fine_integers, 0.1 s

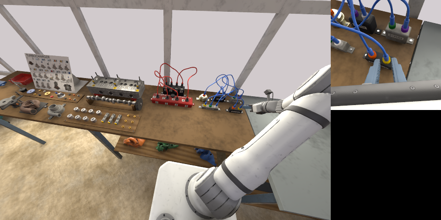R 609 -307 93, 62 30 -72, 43 -90 -1, 23. Base. Head 10 50. Camera 0 163 672, 63 11 -77, 17 -98 0
60870,-30701,9273,-27001,-6115,-10803,2330,0,0,0,1750,8723

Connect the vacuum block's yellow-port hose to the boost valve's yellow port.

57689,-31588,12748,-26882,-6163,-10760,6030,11,0,0,1734,8723
